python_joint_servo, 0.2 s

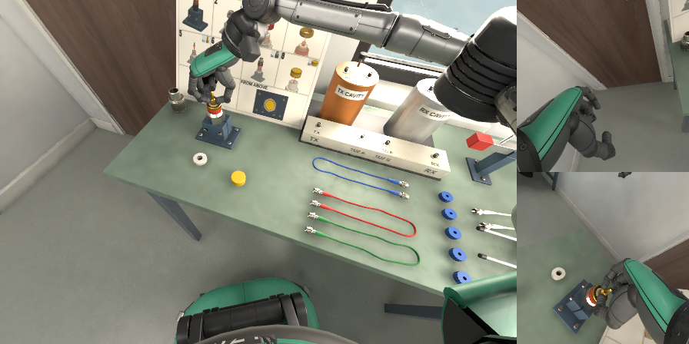R joints 105 29 -93 80 113 -55 -35, 584 12 109, 0 4 -100, 19 98 4, 4, tips 18 33 107, 19 58 109, 6 45 63, -10 43 56, -22 42 51. L joints 85 96 -55 108 85 -70 19, 499 460 214, 0 0 -100, -100 -8 0, 29, tips 16 -16 107, 16 -77 107, 6 -43 74, -10 -40 66, -22 -39 60. Torso joints 156. Base. Camera 182 -15 420, 52 -13 -84, -17 -98 4
right.servo_j([1.839, 0.505, -1.618, 1.393, 1.978, -0.955, -0.614])
right.gripper.move(0.004)
right.move_thumb(0.018, 0.033, 0.107)
right.move_index(0.019, 0.058, 0.109)
right.move_middle(0.006, 0.045, 0.063)
right.move_ring(-0.010, 0.043, 0.056)
right.move_little(-0.022, 0.042, 0.051)
left.servo_j([1.486, 1.669, -0.958, 1.885, 1.489, -1.219, 0.336])
left.gripper.move(0.029)
left.move_thumb(0.016, -0.016, 0.107)
left.move_index(0.016, -0.077, 0.107)
left.move_middle(0.006, -0.043, 0.074)
left.move_ring(-0.010, -0.040, 0.066)
left.move_little(-0.022, -0.039, 0.060)
torso.move(0.156)
base.move(0.000, 0.000, 0.000)

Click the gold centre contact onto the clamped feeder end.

right.servo_j([1.851, 0.511, -1.623, 1.407, 1.966, -0.944, -0.575])
right.gripper.move(0.007)
right.move_thumb(0.018, 0.030, 0.107)
right.move_index(0.019, 0.059, 0.108)
right.move_little(-0.021, 0.042, 0.051)
left.move_little(-0.021, -0.039, 0.060)
